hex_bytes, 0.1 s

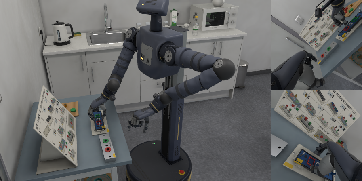R -241 834 1213, -1 100 0, -98 -1 -21, 40, tips 15 19 124, 23 75 125, 6 74 125, -10 40 66, -21 40 59. L -9 775 1012, -22 94 -24, 96 26 14, 43, tips 15 -7 124, 15 -86 125, 6 -43 75, -10 -40 66, -21 -39 60. Base. Camera 897, -1 48 88, 100 2 0

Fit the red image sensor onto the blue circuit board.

8008008008008008009458008008008008008008008008008008008008067F38158008008008008008008E3800800800800800800800800800800800800800800800800800800
